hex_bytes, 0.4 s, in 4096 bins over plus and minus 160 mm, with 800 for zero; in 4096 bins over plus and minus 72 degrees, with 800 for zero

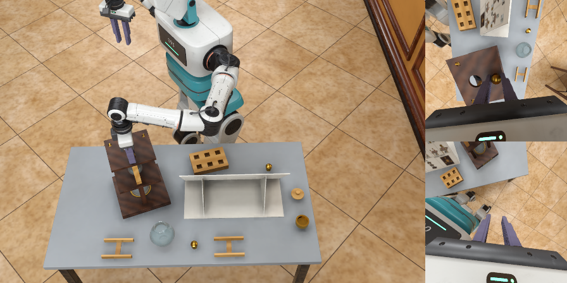R -388 1149 1434, 0 100 0, -94 0 35, 32. L -325 1299 953, 1 100 0, 23 0 -97, 27. Base. Camera 1655, -2 79 62, 100 2 0

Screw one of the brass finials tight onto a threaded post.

800800800800800800BF98027FC80B800800800AC8800800800
